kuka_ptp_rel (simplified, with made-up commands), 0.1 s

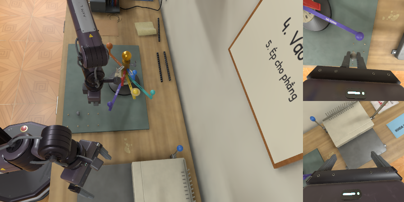R joints 20 6 -21 100 -1 -91 29, 596 -125 281, 48 -5 -88, -10 -99 0, 110. L joints 82 37 -114 91 -62 -7 -19, 467 190 139, 0 0 -100, 30 -95 0, 19. Torso joints 901. Base. Camera 672 -252 984, 3 52 -85, 96 22 16

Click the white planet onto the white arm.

L: PTP_REL {A1 1.86, A2 2.71, A3 0.23, A4 0.51, A5 -1.30, A6 1.33, A7 -2.17}
L: GRIP(0.0)
